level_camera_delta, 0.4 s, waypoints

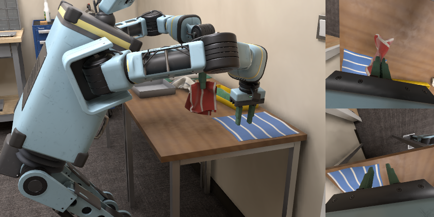R 283 499 1253, -4 99 14, -95 0 -30, 35. L 153 426 1459, 0 100 0, -34 0 94, 3. Base. Camera 1381, 0 34 94, 100 1 0

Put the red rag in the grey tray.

R501501501500500500500 L501501501500500500498 B577544500
